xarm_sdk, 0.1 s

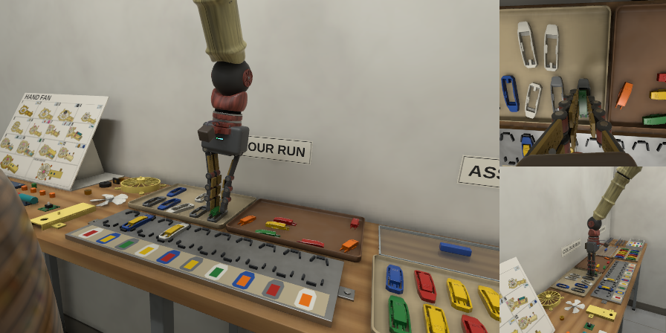R 623 45 40, -1 8 -100, 4 -100 -8, 13. Base. Camera 85 -257 267, 90 38 -22, 40 -92 4
arm.set_servo_cartesian([623.3, 44.5, 40.2, -175.2, 0.4, 2.5])
arm.set_gripper_position(87)
base.move(0.0, 0.0, 0.0)

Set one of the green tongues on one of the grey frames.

arm.set_servo_cartesian([624.2, 44.4, 34.4, -175.2, 0.3, 2.5])
arm.set_gripper_position(55)
